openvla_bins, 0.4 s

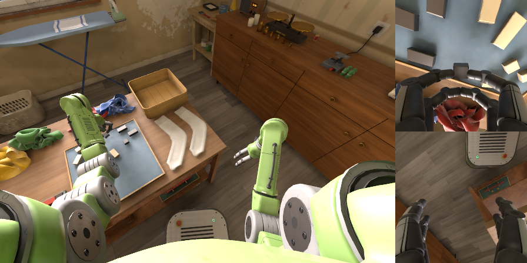R 260 137 713, 0 55 84, -100 6 -4, 126, tips 18 -74 147, 18 74 147, -18 74 147, -18 -74 147. L -521 10 816, -12 47 88, -57 69 -45, 20, tips 18 17 131, 18 -19 131, -18 -6 131, -18 5 131. Base. Camera 742, 0 -55 -84

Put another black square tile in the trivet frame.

128 128 128 128 128 128 255 128 128 128 128 128 128 128 128 128 128 128 128 125 186 88 129 136 141 10 128 128 128 128 129 127 128 129 127 128 127 127 128 128 128
